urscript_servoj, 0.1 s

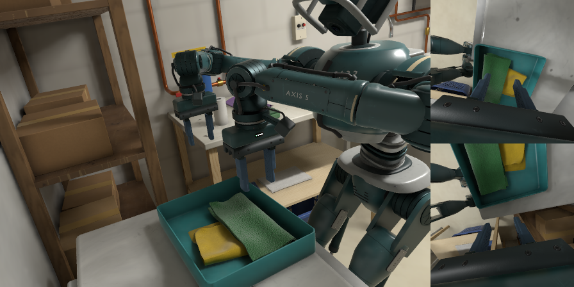R joints 106 34 -89 95 105 -98 -30, 462 -132 1057, 0 1 -100, 100 4 0, 49. L joints 105 41 -88 101 104 -99 -27, 448 169 1054, 1 0 -100, 100 4 1, 50. Torso joints 366. Base. Camera 710 709 1390, -30 -88 -38, -92 37 -14
servoj([1.8521, 0.5994, -1.5581, 1.6643, 1.8256, -1.7114, -0.5219]) # right
rq_move(141) # right
servoj([1.8408, 0.7170, -1.5369, 1.7608, 1.8079, -1.7358, -0.4630]) # left
rq_move(140) # left
set_torso([0.366])
set_base([0.000, 0.000, 0.0000])

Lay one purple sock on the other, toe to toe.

servoj([1.8505, 0.6024, -1.5578, 1.6667, 1.8250, -1.7101, -0.5225]) # right
servoj([1.8403, 0.7159, -1.5375, 1.7607, 1.8069, -1.7358, -0.4625]) # left
set_base([0.002, -0.026, -0.0561])
